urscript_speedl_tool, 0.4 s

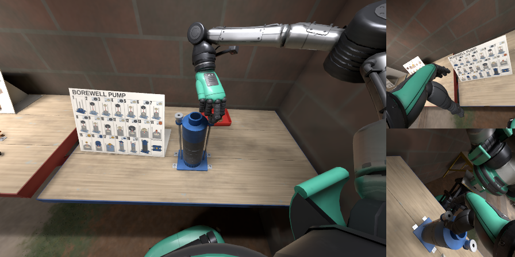R 73 275 327, 1 100 0, 32 -1 -95, 19, tips 15 30 124, 24 64 126, 6 64 125, -10 40 63, -21 39 57. L -361 99 185, 0 100 0, 34 0 -94, 96, tips 15 12 123, 21 -106 124, 4 -106 125, -13 -107 122, -28 -104 102. Base. Head -20 40. Camera 1308, 3 72 69, 100 -4 0

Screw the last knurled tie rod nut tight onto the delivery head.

speedl(in_tool([-0.001, 0.004, 0.000, -0.01, 0.01, 2.11]), a=5) # right
rq_move(245) # right
set_thumb([0.000, 0.002, -0.001]) # right
set_index([0.000, -0.005, -0.003]) # right
set_middle([-0.001, -0.004, -0.001]) # right
set_ring([0.000, 0.000, -0.011]) # right
set_little([-0.001, 0.001, -0.007]) # right
speedl(in_tool([0.000, 0.000, 0.000, 0.00, 0.00, 0.00]), a=5) # left
rq_move(0) # left
set_thumb([0.000, 0.000, 0.000]) # left
set_index([0.000, 0.000, 0.000]) # left
set_middle([0.000, 0.000, 0.000]) # left
set_ring([0.000, 0.000, 0.000]) # left
set_little([0.000, 0.000, 0.000]) # left
set_base([0.000, 0.000, 0.000])
set_head([0.00, 0.00])
